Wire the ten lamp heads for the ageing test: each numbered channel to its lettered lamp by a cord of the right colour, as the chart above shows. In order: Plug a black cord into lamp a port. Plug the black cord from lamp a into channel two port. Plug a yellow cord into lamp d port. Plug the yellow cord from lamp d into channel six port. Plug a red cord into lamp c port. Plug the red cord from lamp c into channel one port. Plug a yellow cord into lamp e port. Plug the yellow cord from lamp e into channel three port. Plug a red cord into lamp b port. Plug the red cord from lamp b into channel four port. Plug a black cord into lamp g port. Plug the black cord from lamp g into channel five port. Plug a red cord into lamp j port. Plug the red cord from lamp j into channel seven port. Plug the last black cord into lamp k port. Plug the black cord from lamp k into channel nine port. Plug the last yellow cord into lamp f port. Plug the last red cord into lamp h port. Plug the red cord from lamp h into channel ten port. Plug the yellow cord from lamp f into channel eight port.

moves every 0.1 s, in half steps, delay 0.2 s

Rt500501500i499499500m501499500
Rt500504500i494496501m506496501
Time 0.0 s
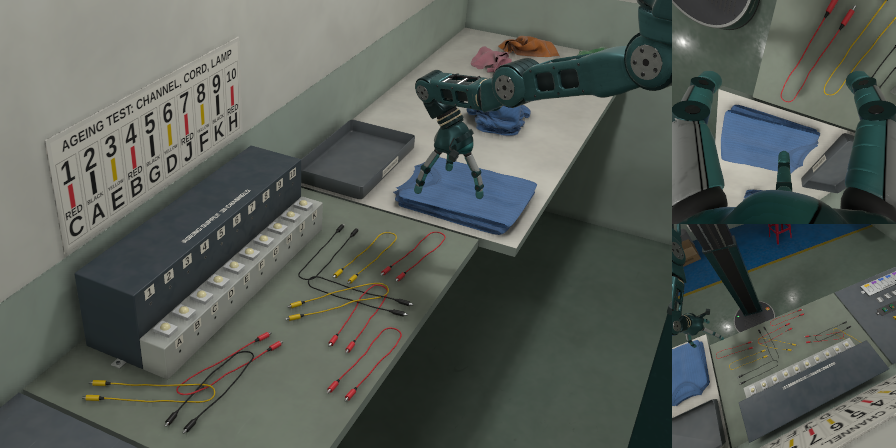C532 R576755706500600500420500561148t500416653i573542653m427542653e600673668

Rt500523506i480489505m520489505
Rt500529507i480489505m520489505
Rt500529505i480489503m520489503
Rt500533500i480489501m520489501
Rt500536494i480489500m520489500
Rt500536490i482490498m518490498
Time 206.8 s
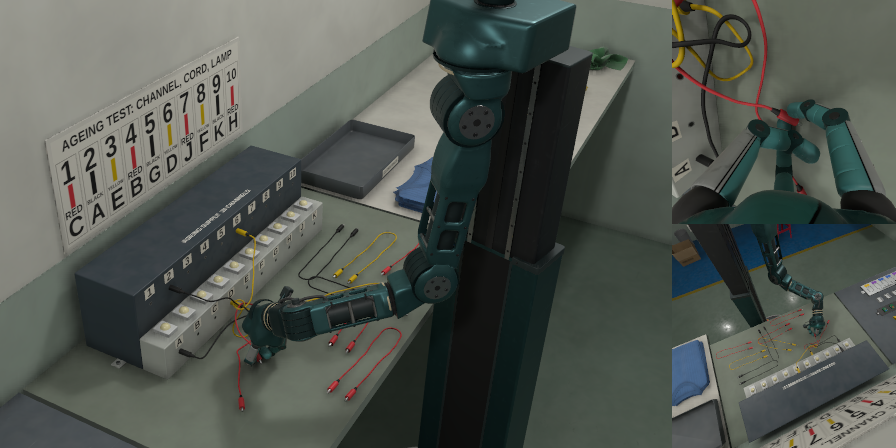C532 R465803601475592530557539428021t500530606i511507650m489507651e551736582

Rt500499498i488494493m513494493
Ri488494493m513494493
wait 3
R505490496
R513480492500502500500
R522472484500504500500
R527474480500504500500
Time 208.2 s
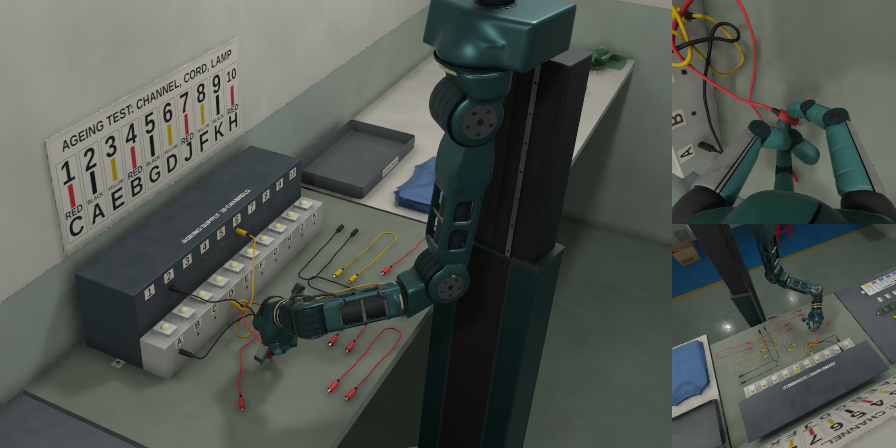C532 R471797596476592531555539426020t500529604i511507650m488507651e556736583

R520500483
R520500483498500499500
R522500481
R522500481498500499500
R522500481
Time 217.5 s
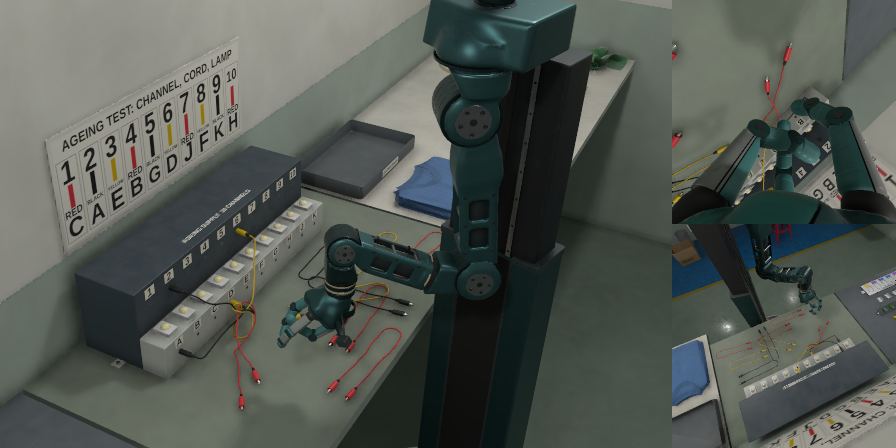C532 R483774578434575501427436525028t500530607i516509652m484509652e572735584

R478512513458560483500
R474516515457560480500
R472516517458560479500
R473514520458558476500
R473512520458556473500
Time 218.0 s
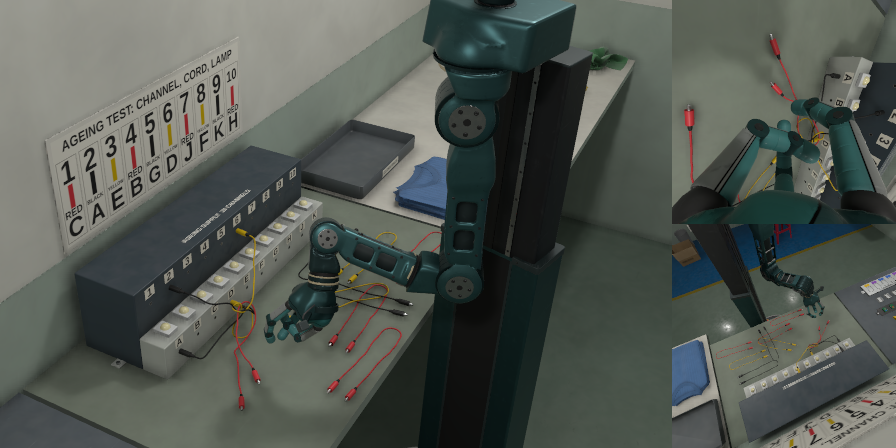C532 R478777581447585504445462575028t500530606i516509652m484509652e564736583

R472514521457554470500
R472514521457550465500
R473514522456548462500
R473512522457544460500
R477512520460538460500
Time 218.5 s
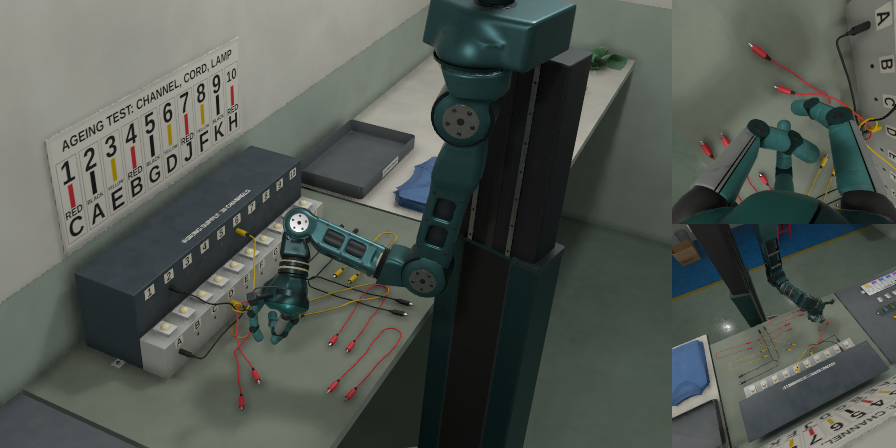C532 R471781586474596487489510599028t500530606i516509652m484509652e546735588

R481508516467526467500
R490504510478516476500
R494502505490508487500
R499502502496504495500
hold
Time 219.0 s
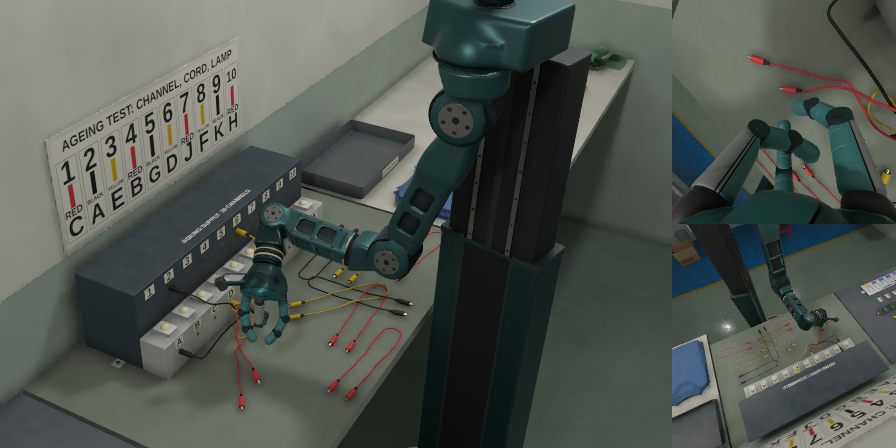C532 R468783589493594467516534593028t500530607i516509652m484509652e534732595

hold
hold
hold
hold
R500500497
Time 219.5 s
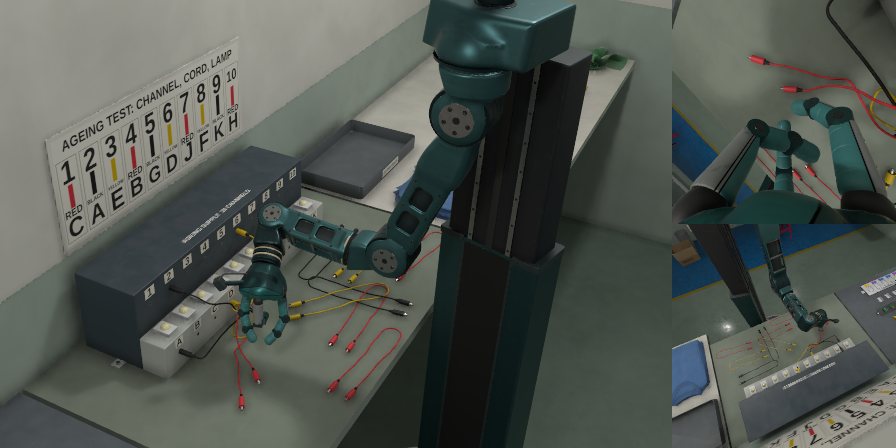C532 R468783589494594466517534592028t500530607i516509652m484509652e533732596

B500500499
B500500498
B500500497
R501500498 B500500496
R500500497500498500500 B500500495
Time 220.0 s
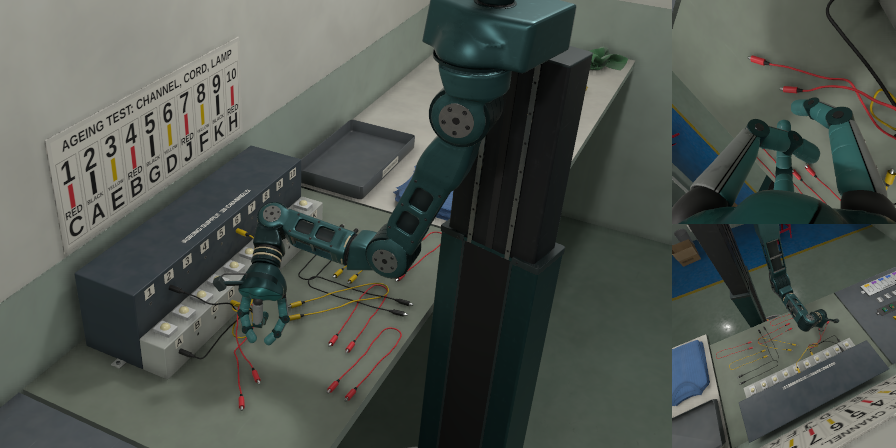C532 R468783589494594467517534592028t500530606i516509652m484509652e534732596

R501500496 B500500495
R500498493 B500500494
R502500491500498500500 B500500494
R502500491 B500500493
R502500491500498500500 B500500492
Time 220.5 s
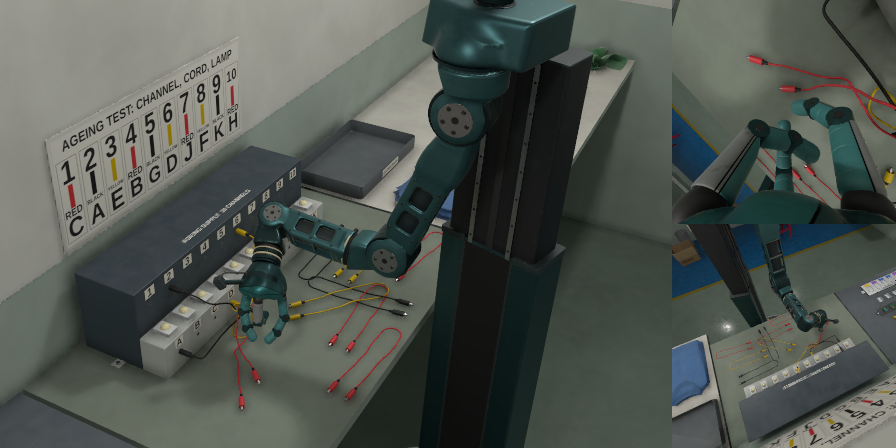C532 R468783590493594467518534592028t500530606i516509652m484509652e534732596

R500500490500498500500 B500500491
R500500490500496500500 B500500491
R501500488500496500500 B500500491
R501500486500496500500 B500500489
R502500484500496500500 B500500488
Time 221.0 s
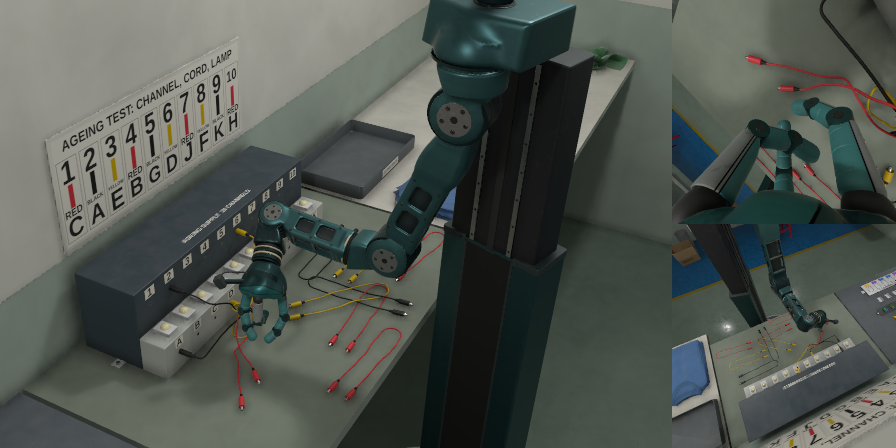C532 R468783591493594467518534592028t500530607i516509652m484509652e534732596

R501500486500496500500 B500500488
R502500484500496500500 B500500488
R502500481499494502500 B500500487
R502500481499494502500 B500500486
R500500483500494500500 B500500485
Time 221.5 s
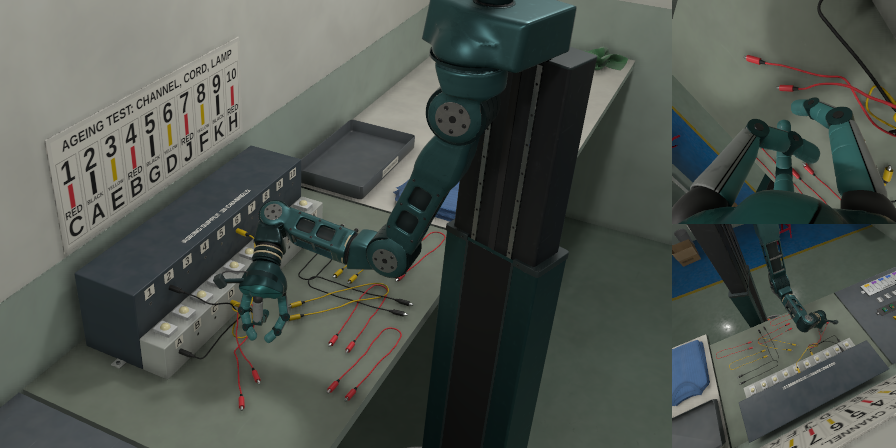C532 R468783591493594467519534592028t500530606i516509652m484509652e534732597

R502500481 B500500485
R501498478500494500500 B501500484
R502500477500494500500 B501500483
R501500476500494500500 B500500482
R501500476498494499500 B500500482
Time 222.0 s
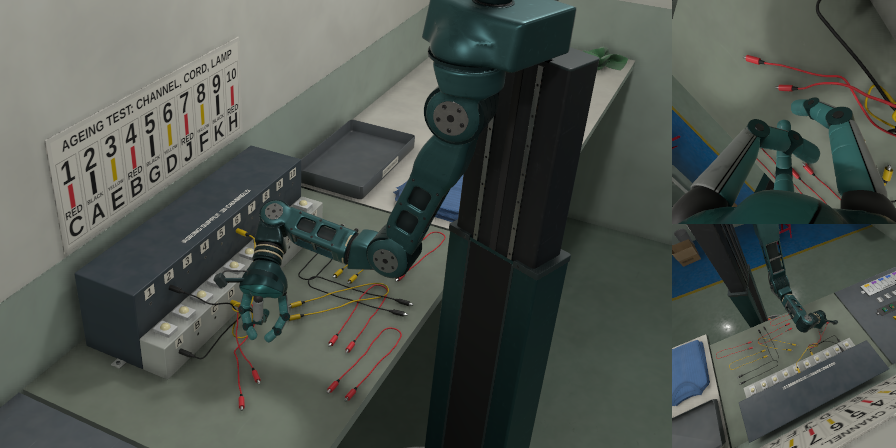C532 R468783591493594467518534592028t500530606i516509652m484509652e534732597

R502498477498492499500 B500500482
R502500474500492500500 B500500482
R502500474500492500500 B500500481
R503500472500492500500 B500500481
R502500471500492500500 B500500479
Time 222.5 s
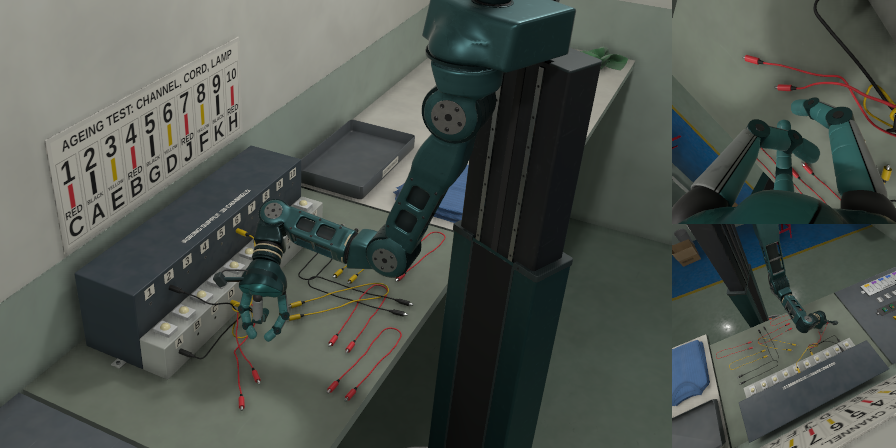C532 R468783592493594467519534592028t500530607i516509652m484509652e534733598

R502500471500494500500 B500500479
R502500471499492502500 B500500478
R503500470499492502500 B500500478
R504500468500492500500 B500500478
R503500467500492500500 B501500478
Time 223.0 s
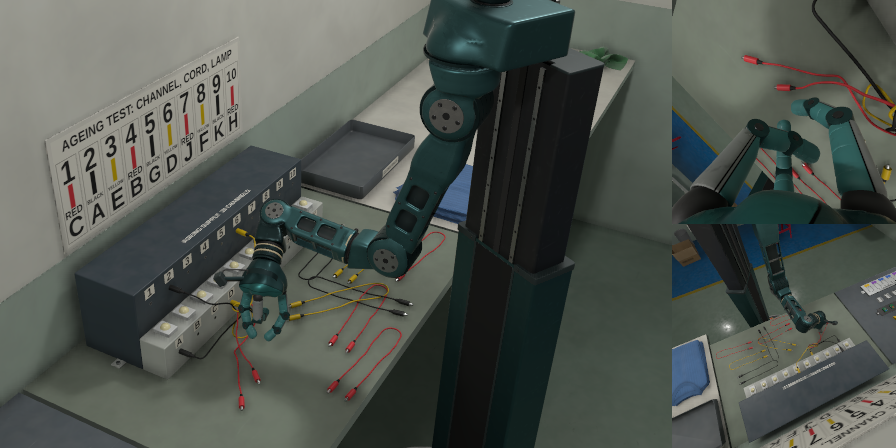C532 R468783593492594467519534592028t500530607i516509652m484509652e534733598

R503500467500490500500 B501500477
R503500467500490500500 B500500476
R503500467498490499500 B500500476
R503500467498490499500 B500500476
R504500465500490500500 B500500476
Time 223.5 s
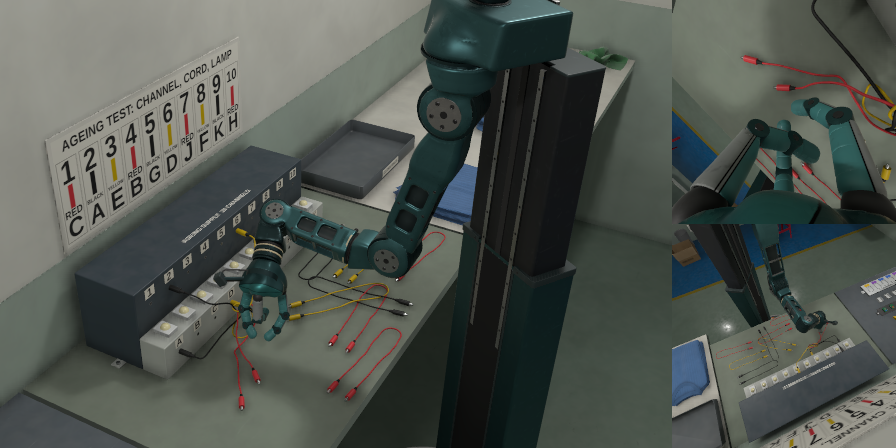C532 R468783592493594467520534592028t500530606i516509652m484509652e535733599

R502500464500492500500 B500500475
R502500464499490502500 B500500475
R502498464499490502500 B500500474
R502500464500490500500 B500500474
R502500464500490500500 B500500474
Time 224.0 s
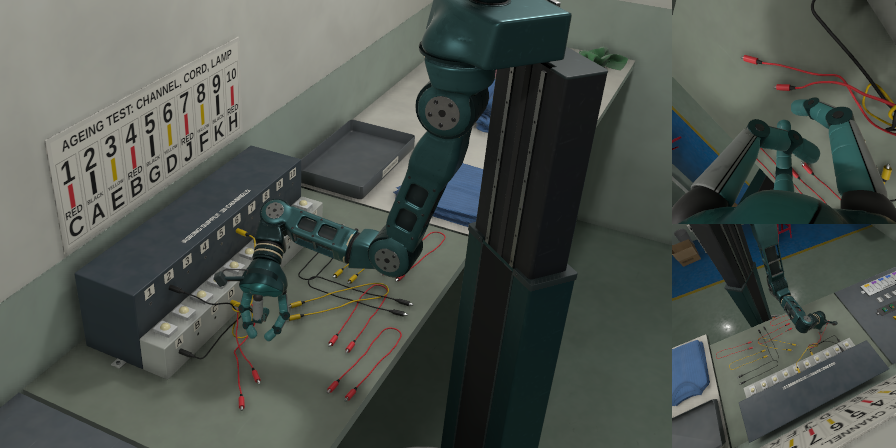C532 R468783593493594467519534592028t500530606i516509652m484509652e535734600

R503500462500490500500 B500500474
R503500460500490500500 B500500474
R503500460498490499500 B501500474
R503500462498488499500 B501500473
R503500462500488500500 B500500473
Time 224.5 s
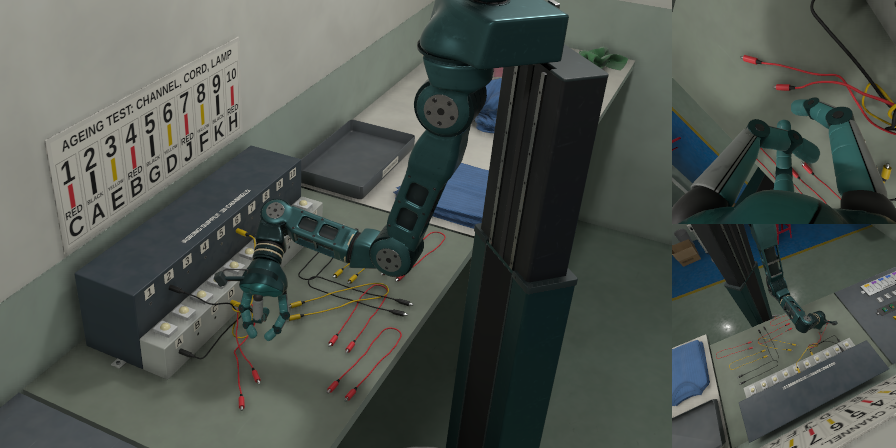C532 R468783593493594467520534592028t500530607i516509652m484509652e536734600

R502500461500490500500 B500500473
R505500461499490502500 B500500473
R505498461499490502500 B500500473
R503500460500488500500 B500500473
R500500460500488500500 B500500473
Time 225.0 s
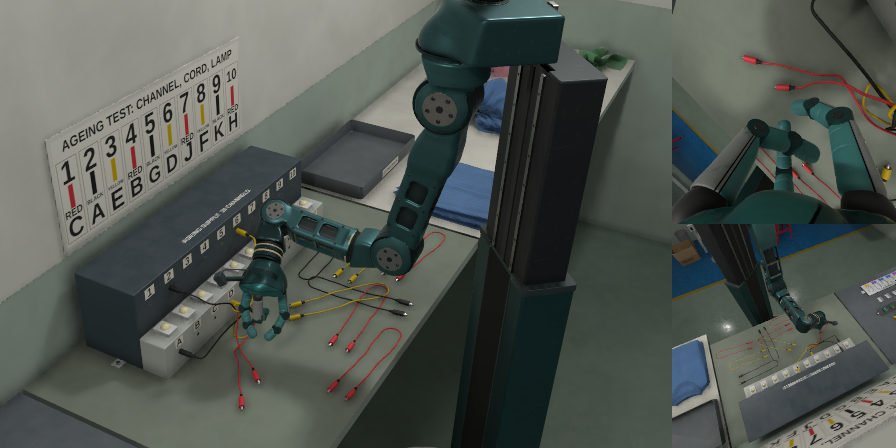C532 R468783593492594467520534592028t500530606i516509652m484509652e536734602

R502500461500490500500 B500500472
R502500461498490499500 B500500473
R505500461498488499500 B500500473
R503500460499488502500 B500500473
R504500458499490502500 B500500473
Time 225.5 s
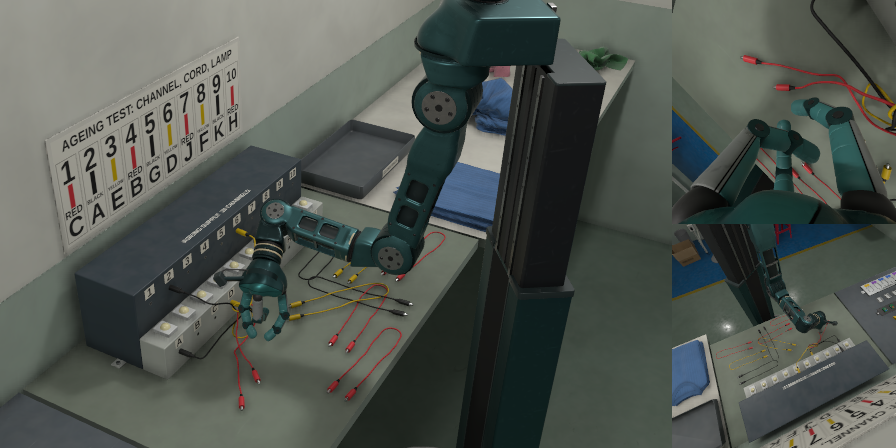C532 R467783593493594467520534592028t500530606i516509652m484509652e536734603

R503500460500490500500 B500500473
R505498461500488500500 B500500473
R503498462500488500500 B501500473
R503500460500490500500 B501500474
R502500461500490500500 B500500474
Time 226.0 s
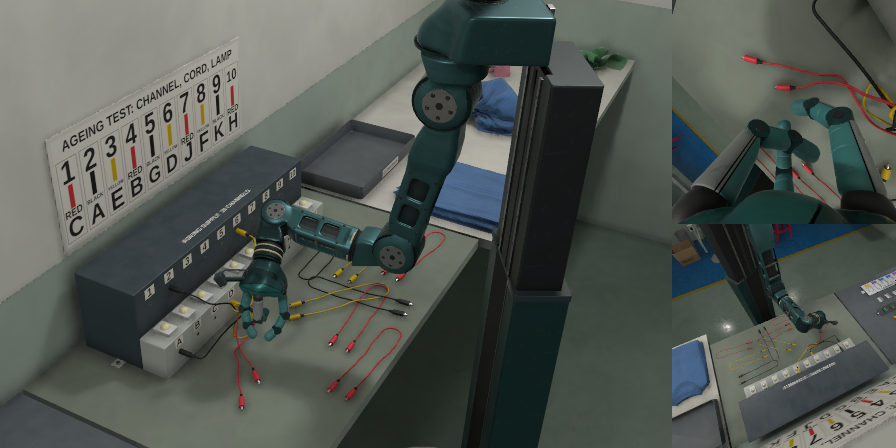C532 R468783592493594467519534592028t500530607i516509652m484509652e537735604

R502500461498490499500 B500500474
R503500462497490500500 B500500474
R505500461499490502500 B500500474
R505500461500488500500 B500500475
R503500462500488500500 B500500475
